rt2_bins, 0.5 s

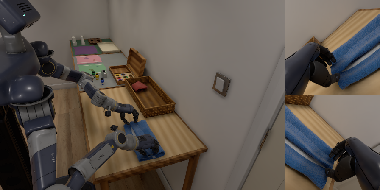R 499 -225 822, 31 6 -95, 93 19 31, 29, tips 15 25 124, 21 69 125, 4 69 125, -12 69 122, -27 71 110. L 493 10 822, 31 -5 -95, -94 14 -31, 29, tips 15 -24 124, 21 -69 125, 4 -69 125, -12 -68 122, -27 -71 109. Base. Camera 212 -812 1507, 33 80 -50, 93 -36 4

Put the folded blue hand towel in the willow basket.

0 150 128 126 121 164 132 179 128 129 128 128 128 128 128 128 128 128 128 128 128 128 128 152 120 127 134 163 124 179 128 128 128 128 128 128 128 128 128 128 128 128 128 128 128 128 128 128
